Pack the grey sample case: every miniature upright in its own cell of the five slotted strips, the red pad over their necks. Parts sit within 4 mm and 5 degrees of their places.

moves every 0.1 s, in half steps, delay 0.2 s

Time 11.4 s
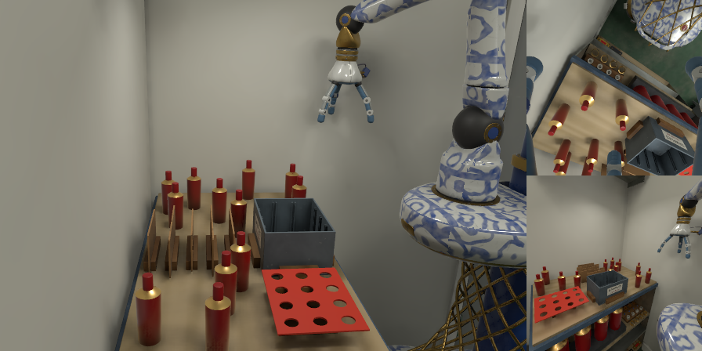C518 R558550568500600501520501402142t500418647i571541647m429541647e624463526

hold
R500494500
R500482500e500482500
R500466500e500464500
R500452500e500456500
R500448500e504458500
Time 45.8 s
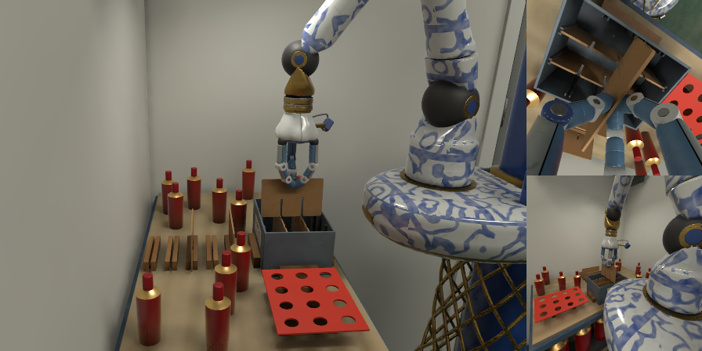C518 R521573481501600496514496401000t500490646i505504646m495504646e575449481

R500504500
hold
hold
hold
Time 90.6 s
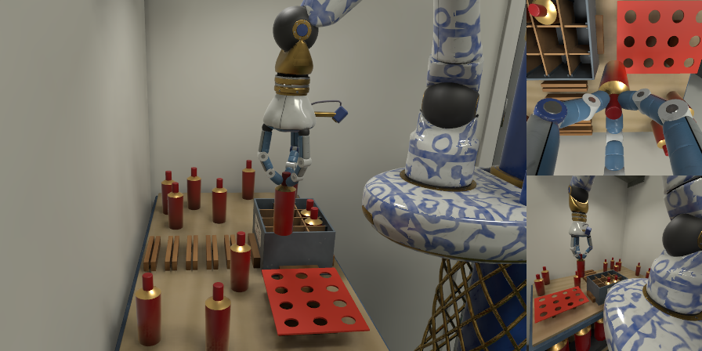C518 R517559449499600499462499407010t500486646i511507646m490506646e582450468

R559504555
R542506536
R521508519502500498500
R509508510
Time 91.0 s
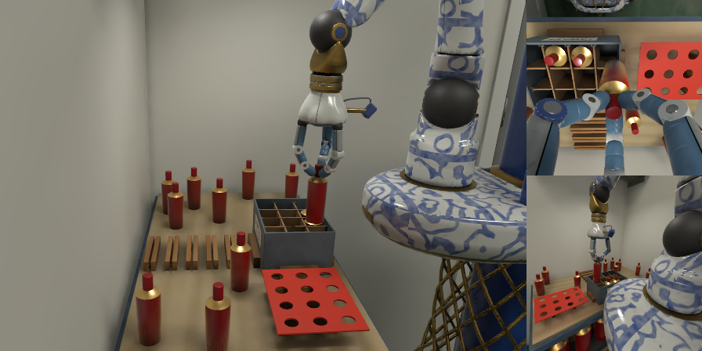C518 R532559463499600499462499407010t500486646i511507646m489506646e592445486

hold
hold
hold
R502522500502500502500
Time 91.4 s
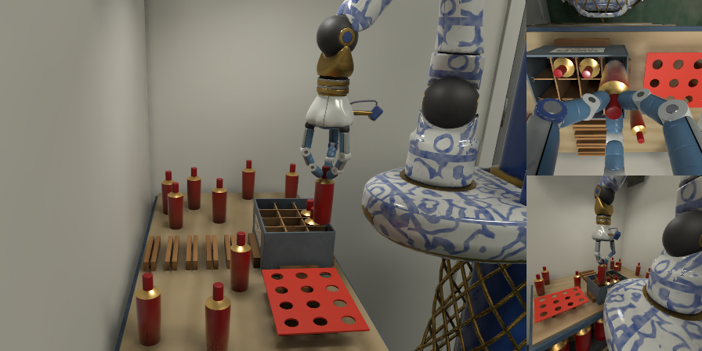C518 R535561466500600500462500407010t500486646i511507646m489506646e593445488

R502548498502498504500
R500574496502498504500
R498588498
R498586502
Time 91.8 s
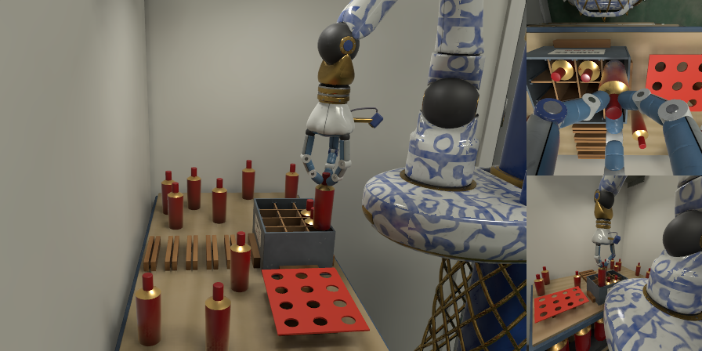C518 R535566466498600501463500407010t500486646i511507646m490506646e591445484

R500570502
R500548502
R502530502
Rm514489491
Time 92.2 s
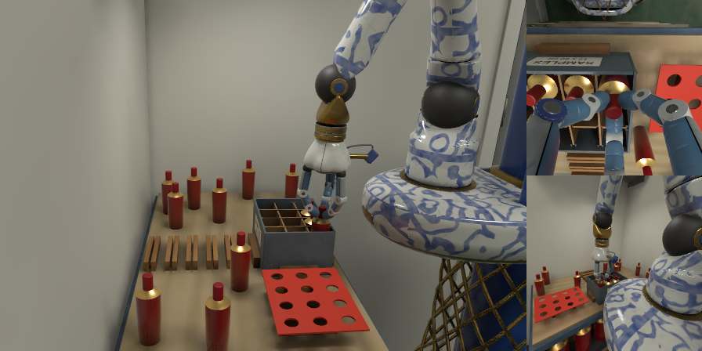C518 R535583466498600502463501407010t500486646i511507646m490506646e578451468

R500502500
hold
hold
Rt500506497i493496496m508495496
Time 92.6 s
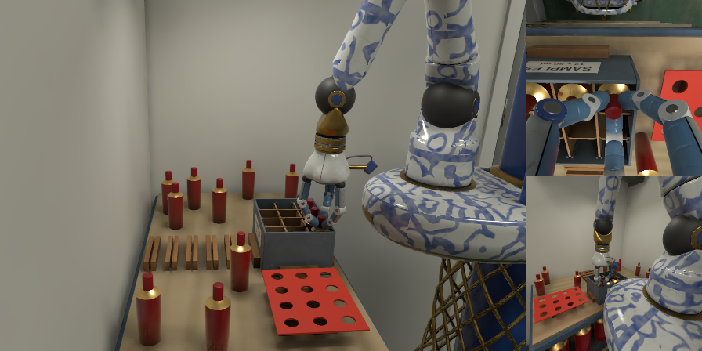C518 R535587466498600501463501407010t500486646i511507646m489506646e575452467

R500498500t500500499i499500500m501500500
Rt500499500i501500500m499500500
Rt500499500i501501500m499501500
R500498500t500498500i502501499m498501499
Rt500498500i502501500
R500492500t500494500i505503500m494504500
R500484500t500496500m494503500
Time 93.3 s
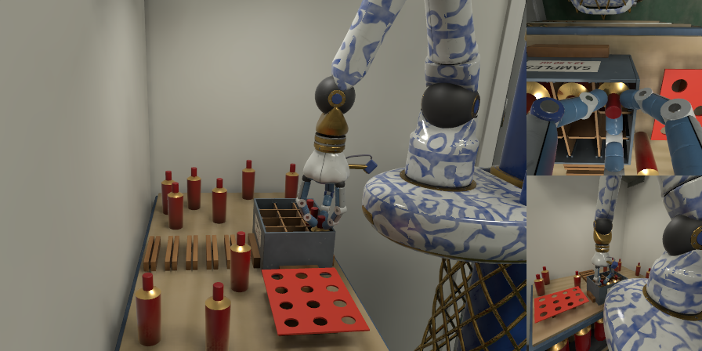C518 R535587466498600501463500407015t500483646i513508646m487508646e575452467

R500464508t500497500
R499448522
R497460554e530482540
R493484587i501501500e504492534
